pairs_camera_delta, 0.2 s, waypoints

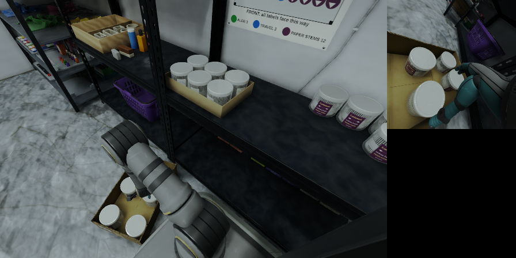R -226 277 878, 0 68 73, -32 -69 65, 81, tips 13 -24 96, 18 103 96, 4 103 98. Base. Head -48 47. Camera 988, 0 -69 -73

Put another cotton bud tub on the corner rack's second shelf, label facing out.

position x=+4 y=+6 z=-6 rotation rx=-0.4 ry=+0.6 rz=+0.7 thumb thumb_x=-1 thumb_y=+0 thumb_z=+0 index index_x=+0 index_y=+0 index_z=+0 middle middle_x=+0 middle_y=+0 middle_z=+0 | head pan=-0.1 tilt=+0.0
